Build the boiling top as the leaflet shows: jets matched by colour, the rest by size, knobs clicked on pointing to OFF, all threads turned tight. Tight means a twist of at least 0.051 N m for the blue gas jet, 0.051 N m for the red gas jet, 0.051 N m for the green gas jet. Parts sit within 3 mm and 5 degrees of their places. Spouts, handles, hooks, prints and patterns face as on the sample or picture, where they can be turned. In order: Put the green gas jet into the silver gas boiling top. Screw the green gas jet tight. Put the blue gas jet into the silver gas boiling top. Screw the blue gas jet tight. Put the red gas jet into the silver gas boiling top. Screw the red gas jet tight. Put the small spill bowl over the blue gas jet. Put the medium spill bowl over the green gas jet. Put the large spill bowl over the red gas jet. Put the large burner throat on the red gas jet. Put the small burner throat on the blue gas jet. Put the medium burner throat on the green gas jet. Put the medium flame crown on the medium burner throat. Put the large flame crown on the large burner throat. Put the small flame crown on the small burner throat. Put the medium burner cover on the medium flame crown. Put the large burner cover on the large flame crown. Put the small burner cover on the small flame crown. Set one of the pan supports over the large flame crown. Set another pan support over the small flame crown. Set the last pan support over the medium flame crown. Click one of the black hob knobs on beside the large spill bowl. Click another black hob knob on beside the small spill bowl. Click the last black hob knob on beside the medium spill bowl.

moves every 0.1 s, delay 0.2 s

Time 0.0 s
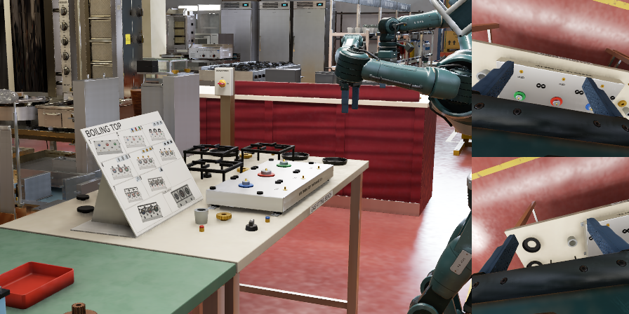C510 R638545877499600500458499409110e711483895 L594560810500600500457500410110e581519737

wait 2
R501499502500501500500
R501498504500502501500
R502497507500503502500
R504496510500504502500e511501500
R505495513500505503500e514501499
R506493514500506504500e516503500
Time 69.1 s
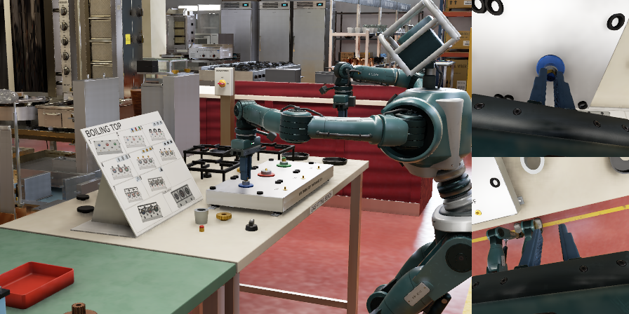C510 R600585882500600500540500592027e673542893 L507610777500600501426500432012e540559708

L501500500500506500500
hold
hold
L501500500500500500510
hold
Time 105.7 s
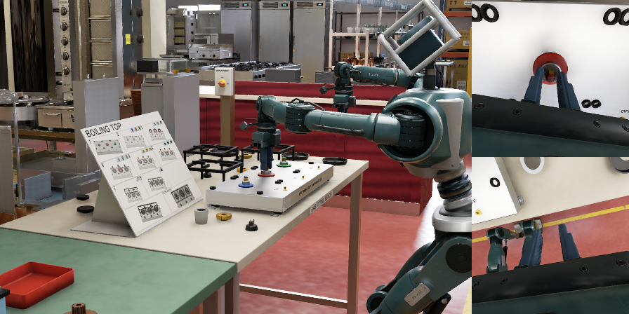C510 R600585882500600500540500592027e673542893 L526610817500600501541499591022e546557744

L500499500500445499500
L500500500500444499500
L500500500500444500500
L500500500500448500500
L500500500500465499500
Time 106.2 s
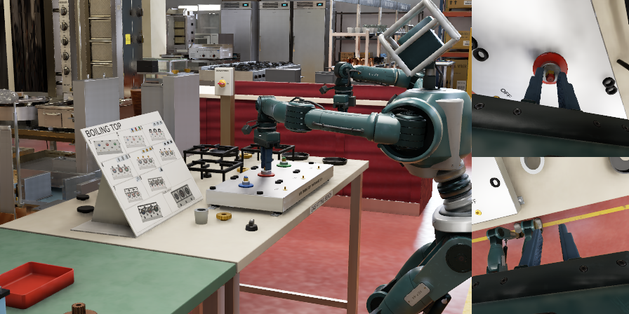C510 R600585882500600500540500592027e673542893 L526611817500600501445499584022e546556744

L500500500500484499500
hold
hold
hold
L500500500500500500487
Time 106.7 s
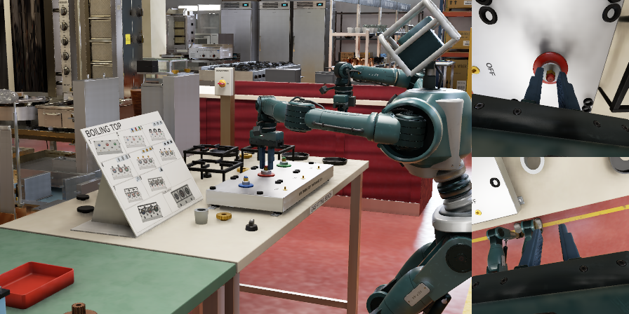C510 R600585882500600500540500592027e673542893 L526610817500600501421499562022e546556744

hold
hold
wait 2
L500500500499500500496
L500500500499504500500
L500501500500512500500
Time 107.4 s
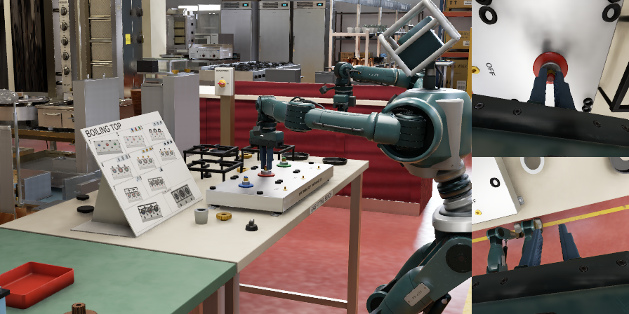C510 R600585882500600500540500592027e673542893 L526610817500600501421499562012e546556744

L500501500500525500500
L500501500500540501500
L500501500500550501500
L500501500501554500500
L500501500501554500500
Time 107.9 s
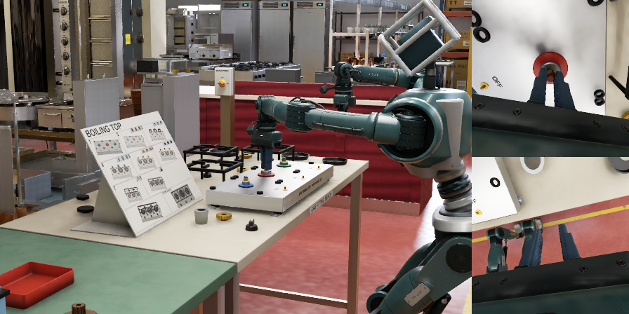C510 R600585882500600500540500592027e673542893 L526610817500600501455499590012e546556744

L500501500500554500500
L500501500500554501500
L500501500501554501500
L500501500501554500500
L500501500500554500500
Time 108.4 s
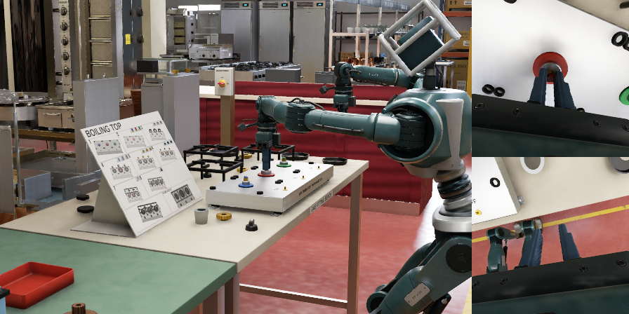C510 R600585882500600500540500592027e673542893 L526610817500600501549499587012e546557744

L500501501500554500500
L500501501500554500500
L500501501500555500500
L500500501500554500500
L500500501501554500500
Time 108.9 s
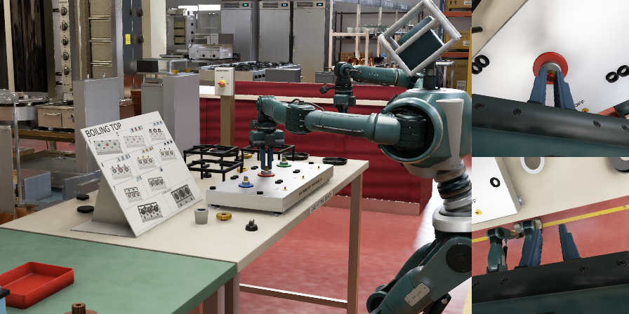C510 R600585882500600500540500592027e673542893 L526610817500600501600500508012e546558744

L500500501501554500500
L501500501500554500500
L501500501500554501500
L501500500501555500500
L501500500501554500500
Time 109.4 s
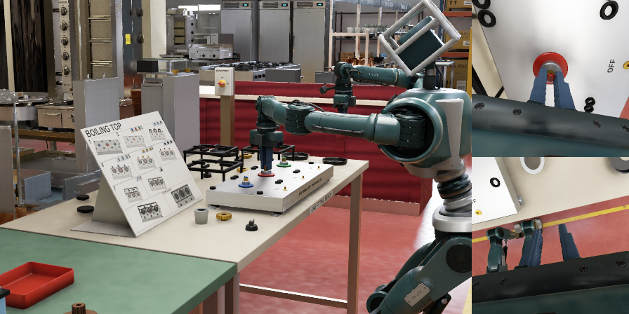C510 R600585882500600500540500592027e673542893 L526611817500600500562500422012e546558744

L501500500500554500500
L501500500500554500500
L501500500500554500500
L501500500500554500500
L501500500500555500500
